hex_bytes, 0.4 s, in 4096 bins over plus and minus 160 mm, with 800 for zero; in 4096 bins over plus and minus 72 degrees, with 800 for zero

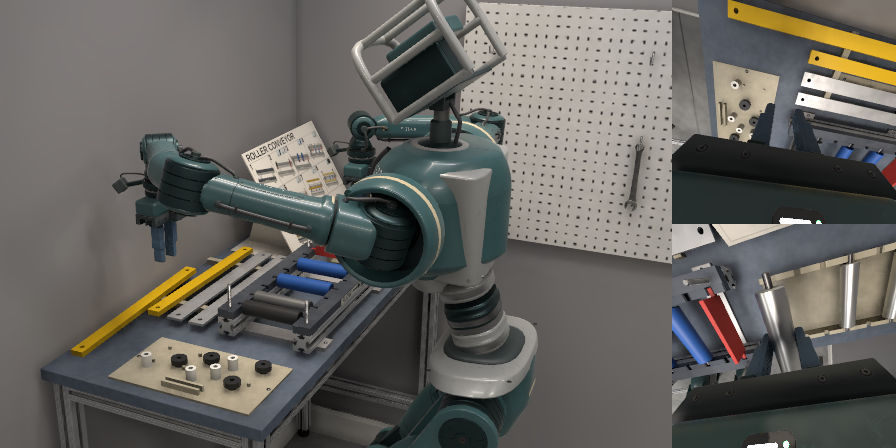R 66 641 1879, 0 100 1, 41 -1 91, 31. L -330 599 1473, -1 100 -1, 41 1 91, 26. Base. Camera 1586, 0 34 94, 100 -1 0

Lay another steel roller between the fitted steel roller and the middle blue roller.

80937F87E7FA7FD800FFF800800800800800800C2A800800800
